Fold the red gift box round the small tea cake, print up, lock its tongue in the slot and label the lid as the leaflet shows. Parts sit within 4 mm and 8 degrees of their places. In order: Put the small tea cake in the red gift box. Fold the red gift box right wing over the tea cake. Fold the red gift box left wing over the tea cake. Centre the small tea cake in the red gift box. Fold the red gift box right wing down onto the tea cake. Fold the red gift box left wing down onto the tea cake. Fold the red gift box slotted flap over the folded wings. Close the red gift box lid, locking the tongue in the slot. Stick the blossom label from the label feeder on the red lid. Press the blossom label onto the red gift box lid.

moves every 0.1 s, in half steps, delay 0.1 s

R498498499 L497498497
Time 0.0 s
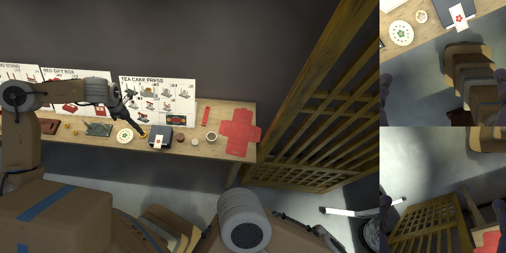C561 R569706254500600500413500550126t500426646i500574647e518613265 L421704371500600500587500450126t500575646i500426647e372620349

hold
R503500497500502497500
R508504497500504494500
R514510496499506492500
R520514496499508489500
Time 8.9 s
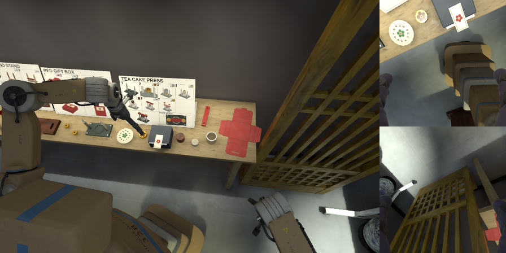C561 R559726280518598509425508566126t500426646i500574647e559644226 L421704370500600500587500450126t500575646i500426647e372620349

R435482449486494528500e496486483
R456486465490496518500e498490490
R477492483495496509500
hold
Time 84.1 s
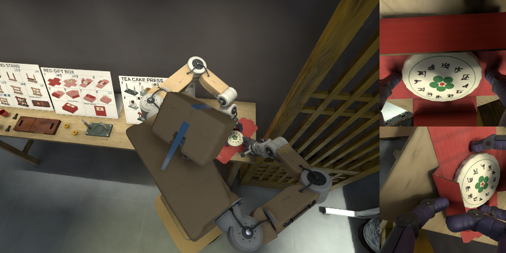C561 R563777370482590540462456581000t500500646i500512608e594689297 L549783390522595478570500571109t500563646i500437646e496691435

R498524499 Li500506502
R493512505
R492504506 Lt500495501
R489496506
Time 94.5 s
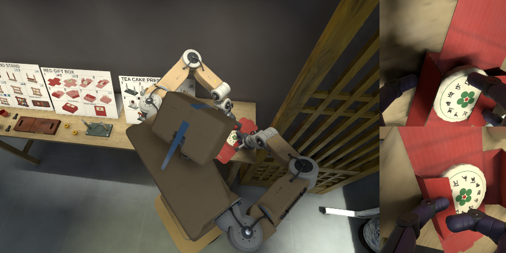C561 R555777378481592535455460580000t500500646i500512608e587688308 L546781403529595488588469464060t500538638i500462639e490684440

L508486491
L506486490
L508488488
L509490489
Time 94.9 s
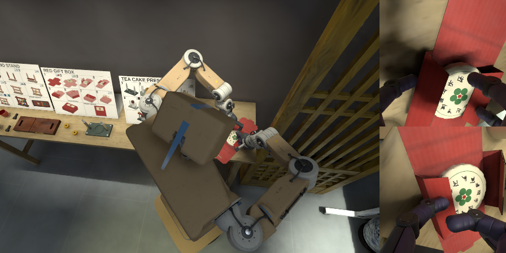C561 R555777378481592535455460580000t500500646i500512608e587688308 L548779401529595488588469464060t500538638i500462639e492683439

Rt500487505 L509492489
L508494488i500501499
L508494488
L506496490i500502499e513492490
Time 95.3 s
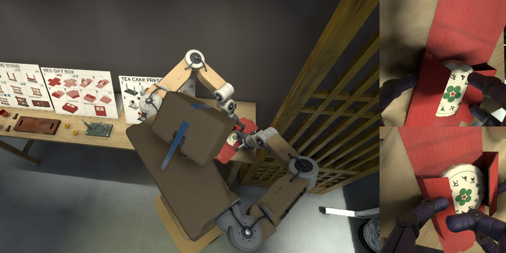C561 R555777378481592535455460580000t500500646i500512608e587688308 L549778400529595488588469464061t500538638i500461639e494683437

L506498490e512494492
L507498492i500503500
L505498494
hold
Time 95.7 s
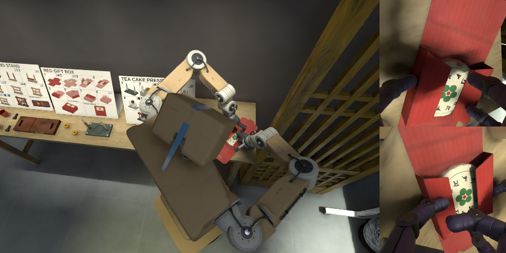C561 R555777378481592535455460580000t500500646i500512608e587688308 L551778398528595488588469464062t500538638i500460638e496682436

L501498496i500504500
hold
Li500505500
Li500505499
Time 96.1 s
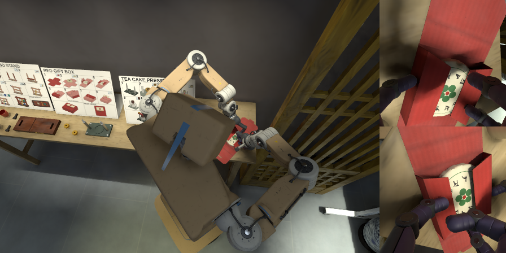C561 R555777378481592535455460580000t500500646i500512608e587688308 L551778398528595488588469464062t500538638i500460639e496682436

Li500506499
hold
L500498497
Rt500487506 L492498503
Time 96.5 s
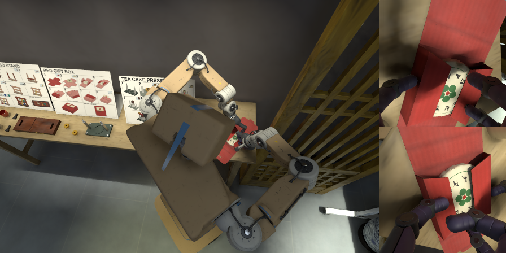C561 R555777378481592535455460580000t500500646i500512608e587688308 L551778398528595488588469464061t500538638i500461639e496682436

L485498511i500506500
L483496514
L483492514i500503500
L492484512502508501500i500501500
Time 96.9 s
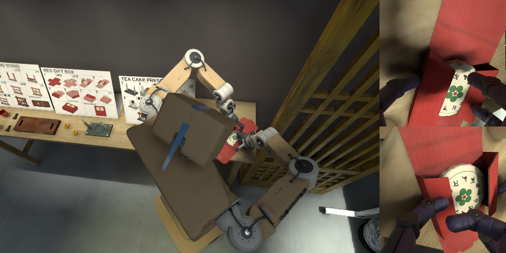C561 R555777378481592535455460580000t500500646i500512608e587688308 L548778401529595488588469464057t500538638i500465638e493682438

L502476507502516504500i500499500
Rt500487505 L510470501502520507500i500497500
L518470494505520507500i500496500
L519478493505518507500
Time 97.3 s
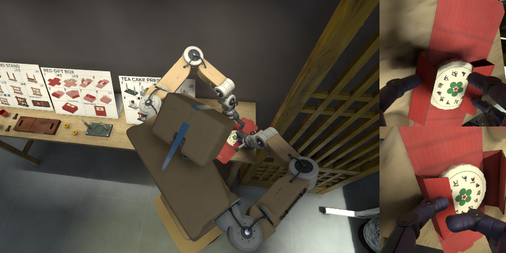C561 R555777378481592535455460580000t500500646i500512608e587688308 L549774402525596486585471455057t500539638i500465638e493678438

L517486493503514505500
L508494494500508503500
hold
hold
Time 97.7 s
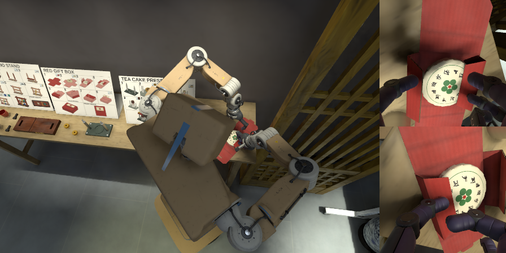C561 R555777378481592535455460580000t500500646i500512608e587688308 L552771401520597486580475446060t500539638i500462638e497675434

hold
hold
L498498499
hold
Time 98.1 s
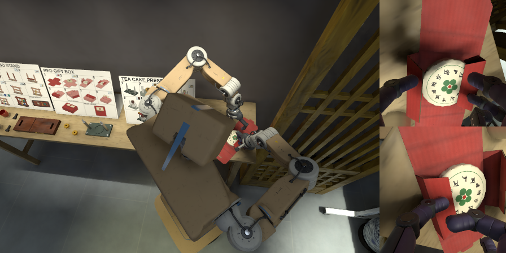C561 R555777378481592535455460580000t500500646i500512608e587688308 L552771401520597486580475446060t500539638i500462638e497675434

L498500499
hold
hold
hold
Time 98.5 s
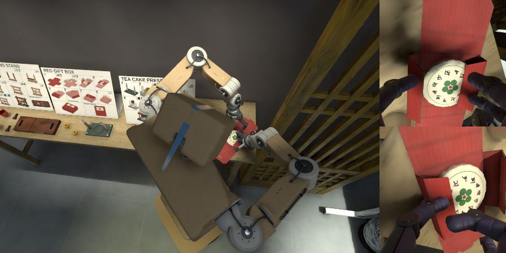C561 R555777378481592535455460580000t500500646i500512608e587688308 L552772401520597486580475446060t500539638i500462638e497676435

L502500494503506503500
L505504488505510504500
L510506482506512505500
L514508478508514509500
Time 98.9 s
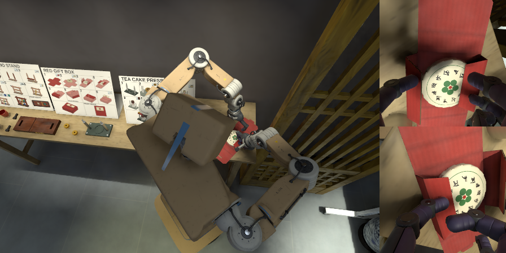C561 R555777378481592535455460580000t500500646i500512608e587688308 L552772401518597487578477442060t500539638i500462638e499676433

L514512478511514512500
L511514478512512513500
L510516479512510513500
Rt500487505 L509516484511510512500
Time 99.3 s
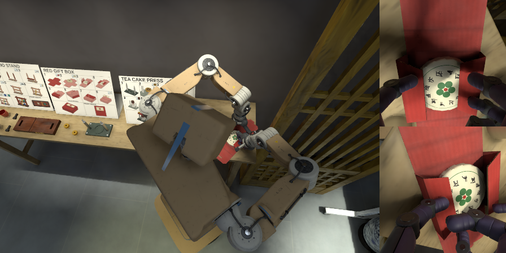C561 R555777378481592535455460580000t500500646i500512608e587688308 L555776396507600493573490432060t500539638i500462638e508676423

L505512491511506509500
L501508496508502507500
L500508497505500504500
L498508499
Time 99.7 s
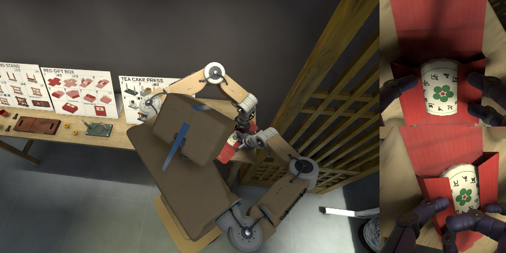C561 R555777378481592535455460580000t500500646i500512608e587688308 L556779395500600499571499429060t500538638i500462638e515678414

Li500501501
Lt500502501
Rt500487504
Lt500502502
